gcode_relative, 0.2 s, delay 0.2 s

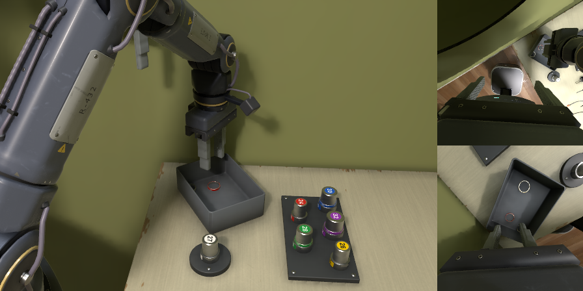R 524 -163 80, 0 0 -100, -99 -11 0, 41. L 446 -10 286, 0 0 -100, 0 -100 0, 110. Camera -46 -632 586, 66 52 -54, 62 -78 0

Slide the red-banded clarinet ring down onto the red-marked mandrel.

T1 G91 G1 X0.3 Y-0.9 Z-20.0
